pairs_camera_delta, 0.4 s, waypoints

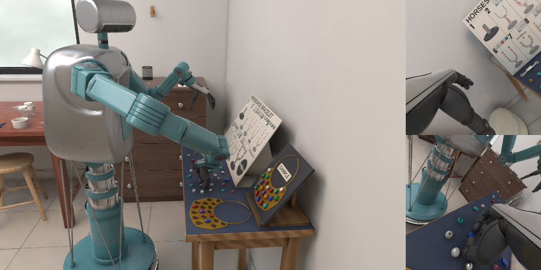R -2 193 1110, -2 94 35, -34 -34 88, 7, tips 17 31 106, 18 64 108, 6 43 74. L -6 -145 1547, -1 93 36, -100 2 -8, 96, tips 15 12 123, 21 -106 124, 4 -106 125. Base. Camera 581, 2 -93 -36

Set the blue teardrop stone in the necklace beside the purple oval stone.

R: position x=+1 y=+1 z=+1 rotation rx=+0.5 ry=+0.1 rz=+0.0 grip=-2 thumb thumb_x=+0 thumb_y=+2 thumb_z=+0 index index_x=+0 index_y=-3 index_z=+0 middle middle_x=+0 middle_y=+0 middle_z=+0 | L: position x=+0 y=+0 z=+0
